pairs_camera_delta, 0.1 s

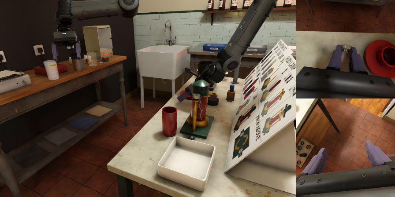R -381 -195 884, 15 97 -18, -98 12 -18, 94. L 170 -4 941, -54 49 68, 61 -34 72, 23. Base. Camera 415, -4 -91 -40

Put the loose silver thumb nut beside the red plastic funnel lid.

R: position x=+0 y=+0 z=+0 | L: position x=+0 y=+2 z=+1 rotation rx=+0.0 ry=-0.1 rz=-0.1 grip=-10 | base forward=+0 left=+0 turn_left=+0.0
